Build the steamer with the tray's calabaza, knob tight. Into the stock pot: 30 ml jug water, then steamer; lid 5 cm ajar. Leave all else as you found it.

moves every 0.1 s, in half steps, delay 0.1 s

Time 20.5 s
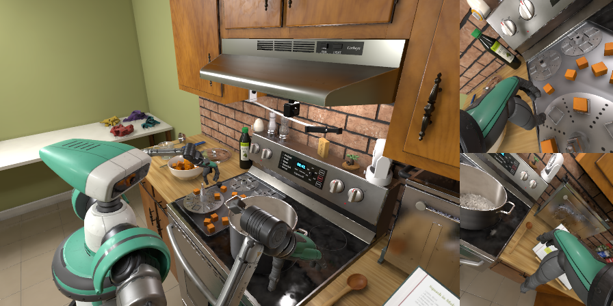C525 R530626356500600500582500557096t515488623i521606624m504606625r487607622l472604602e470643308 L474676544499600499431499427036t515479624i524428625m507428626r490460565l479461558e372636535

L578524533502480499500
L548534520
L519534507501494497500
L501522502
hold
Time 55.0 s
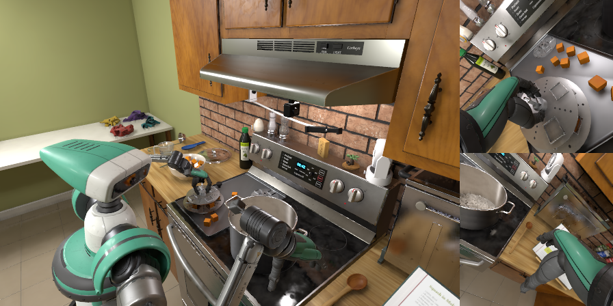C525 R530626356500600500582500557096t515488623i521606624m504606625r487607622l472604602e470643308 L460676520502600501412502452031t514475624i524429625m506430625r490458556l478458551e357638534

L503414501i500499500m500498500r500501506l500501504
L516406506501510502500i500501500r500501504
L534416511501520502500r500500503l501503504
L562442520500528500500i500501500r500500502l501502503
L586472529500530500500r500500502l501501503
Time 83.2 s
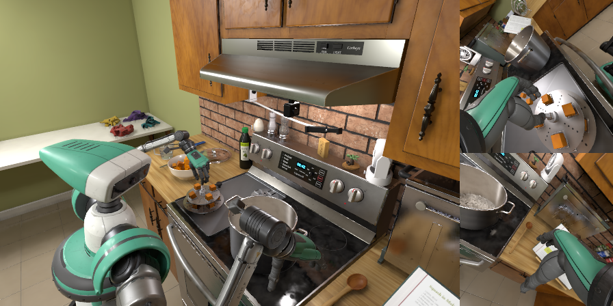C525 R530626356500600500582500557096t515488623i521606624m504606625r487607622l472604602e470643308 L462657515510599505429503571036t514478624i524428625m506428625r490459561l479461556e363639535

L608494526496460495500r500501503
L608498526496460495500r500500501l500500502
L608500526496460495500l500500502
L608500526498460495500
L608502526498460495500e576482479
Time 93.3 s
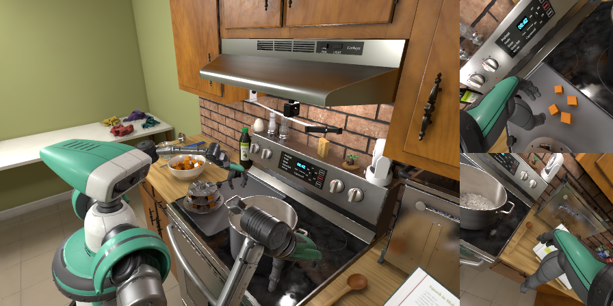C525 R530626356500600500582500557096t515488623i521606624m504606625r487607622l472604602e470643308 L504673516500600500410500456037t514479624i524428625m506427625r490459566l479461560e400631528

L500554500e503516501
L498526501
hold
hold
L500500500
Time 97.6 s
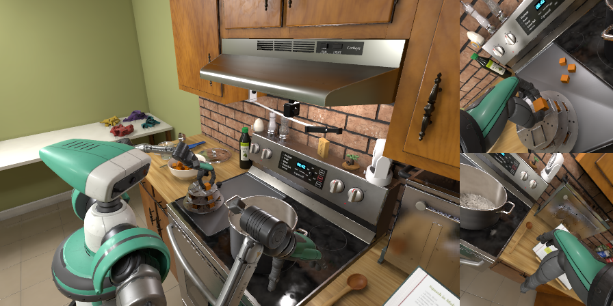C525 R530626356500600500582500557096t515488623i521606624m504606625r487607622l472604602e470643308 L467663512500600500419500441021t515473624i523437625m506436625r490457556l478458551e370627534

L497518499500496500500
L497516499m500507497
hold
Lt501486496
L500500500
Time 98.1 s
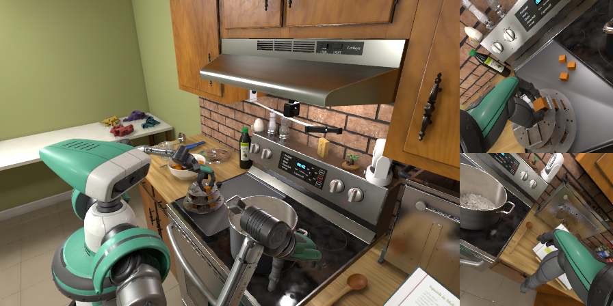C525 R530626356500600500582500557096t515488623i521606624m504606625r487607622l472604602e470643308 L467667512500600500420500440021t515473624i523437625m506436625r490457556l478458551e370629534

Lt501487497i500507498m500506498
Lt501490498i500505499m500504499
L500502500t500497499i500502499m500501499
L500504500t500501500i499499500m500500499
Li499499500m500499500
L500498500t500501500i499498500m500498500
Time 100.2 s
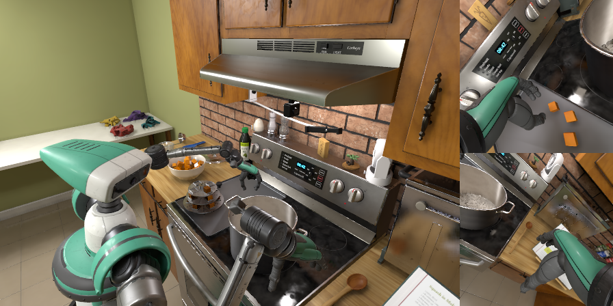C525 R531626356500600500582500557096t515488623i521606624m504606625r487607622l472604602e470643308 L520673511499600500400499493037t515479624i524427626m506427625r490460566l478461559e412634521

L504556500501510497500
L499528503
hold
L500502500
hold
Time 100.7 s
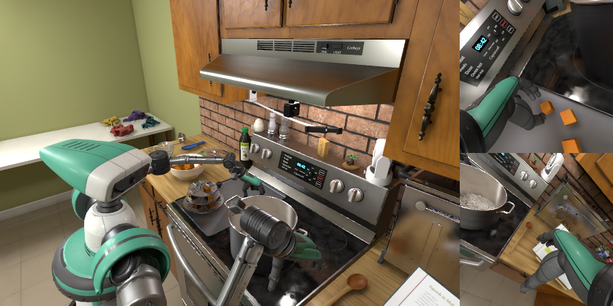C525 R530626356500600500582500557096t515488623i521606624m504606625r487607622l472604602e470643308 L521683511500600500400500499037t515479624i524427626m506427625r490460566l479461560e413638522

hold
hold
L497512499
L495526498498500501500
L495534498
L496532500
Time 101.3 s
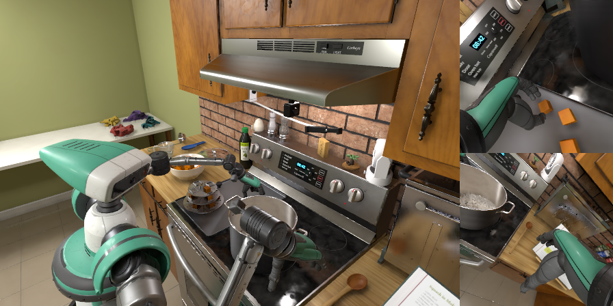C525 R530626356500600500582500557096t515488623i521606624m504606625r487607622l472604602e470643308 L520686511500600500400500499037t515479624i524427626m506427625r490460566l479461560e412640522

L497522499
hold
hold
hold
L500502500t500496500i500506500m500504500
hold
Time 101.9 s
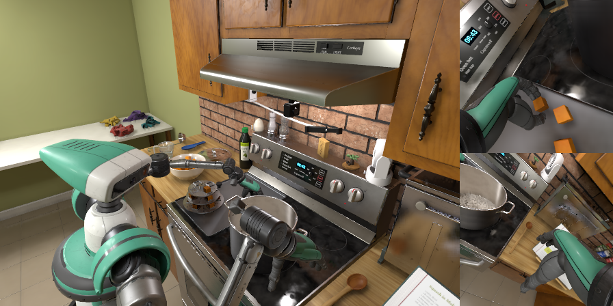C525 R530626356500600500582500557096t515488623i521606624m504606625r487607622l472604602e470643308 L520690511500600499400500499036t515479624i524427626m506427625r490460566l479461560e412642522

L500502500t500496500i500506500m500504500
Lt500496500i500505499m500504500
Lm500504500
L498498501t500496500i500502500m500504500
L498484501t501491498i499505499m500503499r500500499l500500499
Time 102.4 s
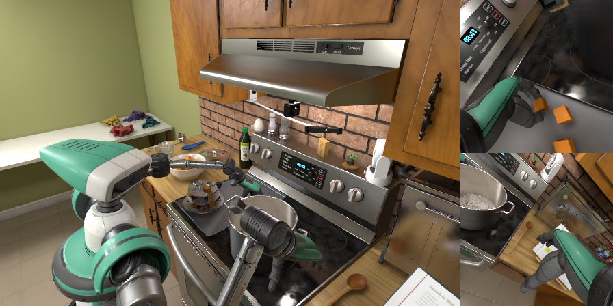C525 R530626356500600500582500557096t515488623i521606624m504606625r487607622l472604602e470643308 L520691511500600499400500499024t515474624i524435625m506434625r490460566l479461560e412642522

L498464501t502479493i498510497m500508496r500500497l500500497
L496432502500494500500t503475491i498513496m499510495e500464500
L490410502500488500500t502479493i498511496m499509496r500500497l501500497e492450501
L476400506500482500500i498513496m499510496r500500497
L459402512500478500500t502481494i498512497m500510497r500500497l501500498
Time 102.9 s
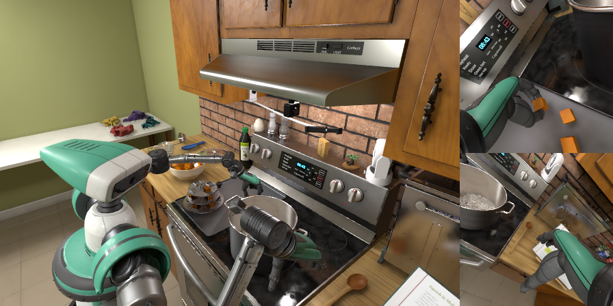C525 R530626356500600500582500557096t515488623i521606624m504606625r487607622l472604602e470643308 L519676511500600499400500494021t515471624i524436625m506435624r490460562l479460556e410633523

L440416518501476502500t502482494i499511497m500509497r500500497l500500498
L423432524501478502500t502483495m500508498r500500497l500500498
L409452528500478500500t501485496i499509498m500507498l500500498
L401466529500478500500t501487497i499508498m500506498r500499498l500499498
L397480529499478503500t501488497i499507498e409490528
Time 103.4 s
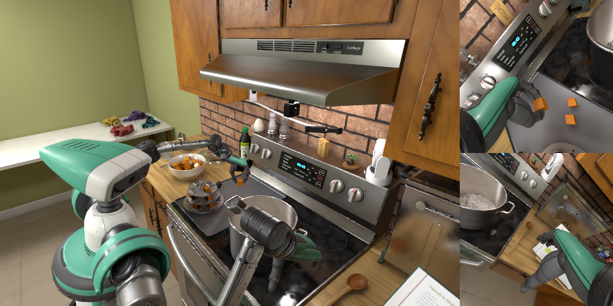C525 R530626356500600500582500557096t515488623i521606624m504606625r487607622l472604602e470643308 L501658517501600500404501474021t515472624i524436626m506435625r491460558l479460553e393627530

L395490530499478503500t501490497i499506498m500505498r499499499l500499499e407494522
L396496532501478502500t501491498m500504499r499499499l500499499
L396500532501478502500t501492498i499505499m500503499
L393502531499478503500t501490498r500499499l500499499
L395504530499478503500r500498499
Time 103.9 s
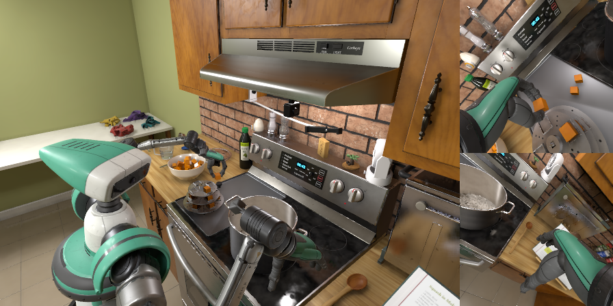C525 R530626356500600500582500557096t515488623i521606624m504606625r487607622l472604602e470643308 L474656524501600500411501455022t514472624i524436626m507435625r490459557l478459551e368628534

L401512529499478503500m499504498
L413522526499478503500t501491498
L444532517499486503500t501492498
L476536506501494502500m500503499
L496526502
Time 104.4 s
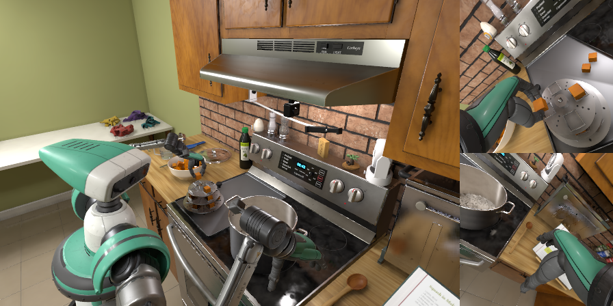C525 R530626356500600500582500557096t515488623i521606624m504606625r487607622l472604602e470643308 L454660530501600500419501441022t514472624i524436626m506435625r490457556l478458551e352633533

hold
hold
hold
L502504499500494500500
L502510499500490500500
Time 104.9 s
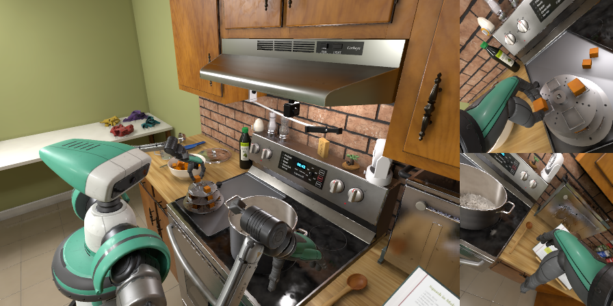C525 R530626356500600500582500557096t515488623i521606624m504606625r487607622l472604602e470643308 L454664530500600500419500441022t514472624i524436626m506435625r490457556l478458551e352634533

L504516498500490500500
L502518499
L499514498
hold
hold
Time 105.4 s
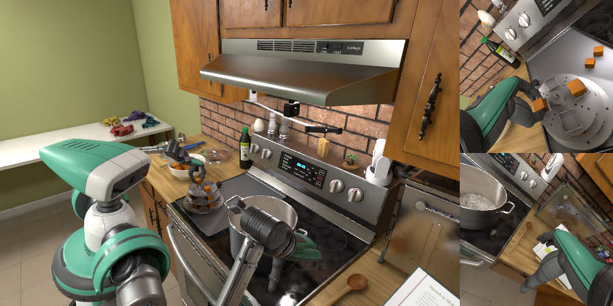C525 R530626356500600500582500557096t515488623i521606624m504606625r487607622l472604602e470643308 L454667530500600500423500436022t514472624i524436626m506435625r490457556l478458551e352635533

Lt502491498i499506498
Lt501493498i499504498
L500502500t500498500i500501500m500501500
L500504500t500501500i500499500m500499500
Lt500501500i500499500m500498500
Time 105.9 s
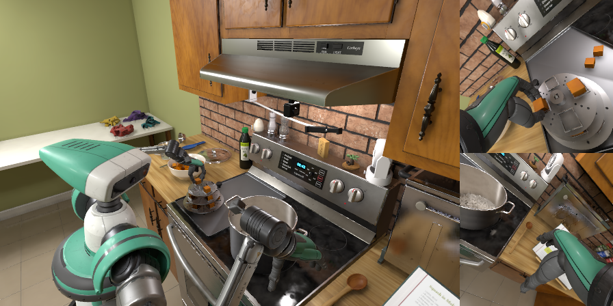C525 R530626356500600500582500557096t515488623i521606624m504606625r487607622l472604602e470643308 L454667530500600500423500436024t514473624i524435626m506434625r490457556l478458551e352635533

L500498500t500502500i500498500m500498500
L500482500t500502500i500497500m500497500
L504466498t500505500i500493500m500495500r500501501l500501501
Re501500502 L525452487500510500500r500501502e526476504
L549448473500520500500r500502506l501502505e548468505
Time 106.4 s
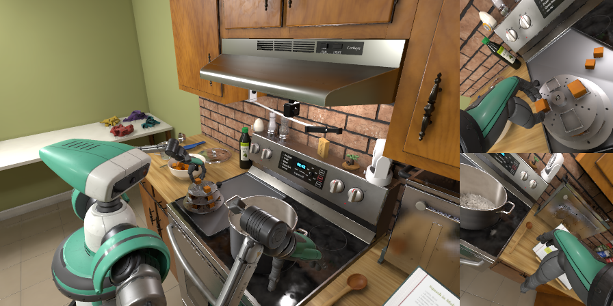C525 R530626356500600500582500557096t515488623i521606624m504606625r487607622l472604602e470643308 L455663530500600500423500437033t514477624i524430626m506429625r490458556l478459551e355632533

L574462460500528500500t501501500r500501504l500501503e569472506
L590486451500530500500l501501506e581482505
L597500447500532500500r500502503e588484500
L597500447499532498500r500502503l501501504e592486494
L596500446499532498500r500501503e589488488
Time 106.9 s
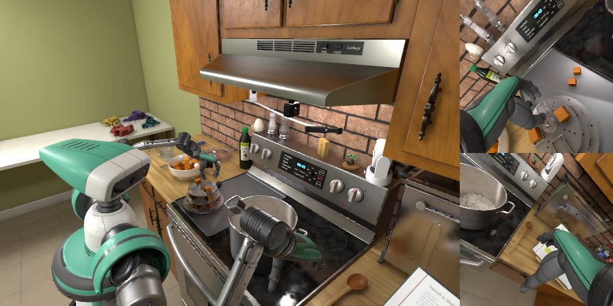C525 R530626356500600500582500557096t515488623i521606624m504606625r487607622l472604602e470643308 L476657519499600500409500459037t515479624i524427626m506428625r490460563l479461558e376627534

L596506446499532498500l500500501e589494484
L594516446499532498500r500499501e589502479
L593528449499530498500r500499501e586512477
L587546454499530498500r500499501e577522476
L574566460501532497500e561528479
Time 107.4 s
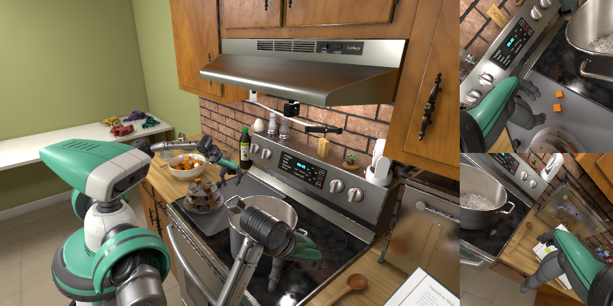C525 R530626356500600500582500557096t515488623i521606624m504606625r487607622l472604602e470643308 L500661505499600500401499485037t515479624i524427626m506428625r490460565l479461560e398628528

L553584472501532497500
L534590483499530498500
L514580492499520498500
L504554498
L498528501499502498500
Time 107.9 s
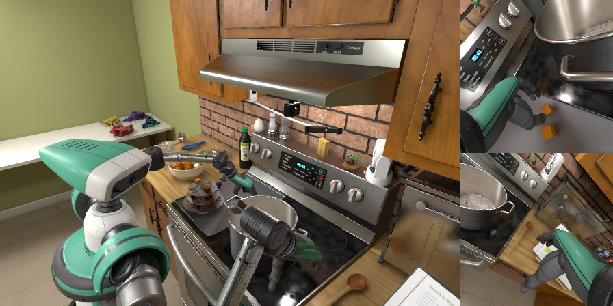C525 R530626356500600500582500557096t515488623i521606624m504606625r487607622l472604602e470643308 L510681499500600500400500509037t515479624i524427626m506428625r490460566l479461560e405637526

hold
hold
hold
L500514500
L498528501502500499500
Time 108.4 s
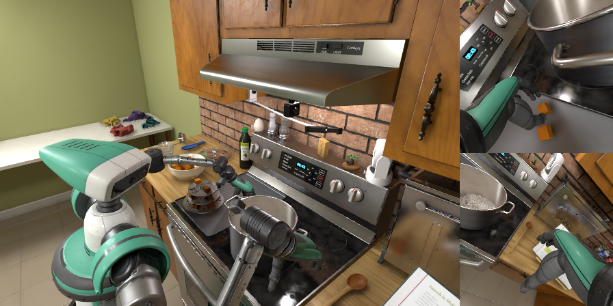C525 R530626356500600500582500557096t515488623i521606624m504606625r487607622l472604602e470643308 L510684499500600500400500509037t515479624i524427626m506428625r490460566l479461560e405638526

L498536501
L498532501
L500520500
L500506500
hold
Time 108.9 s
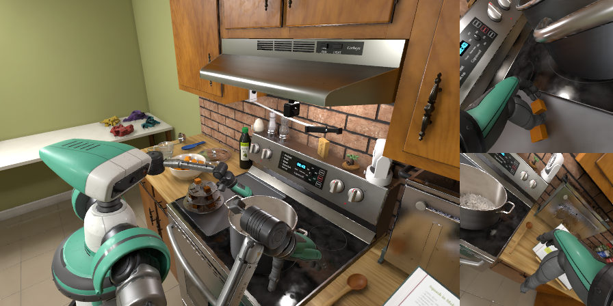C525 R530626356500600500582500557096t515488623i521606624m504606625r487607622l472604602e470643308 L510690500500600500400500509037t515479624i524427626m506428625r490460566l479461560e405641527

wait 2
L500502500t500497500i500504500m500503500
L500504500t500495500i500506500m500505500
Lt500495500i500506500m500505500
Lt500496500i500505500m500505500
Lt500496500m500504500
L500496500t500495499i499504499m500502499
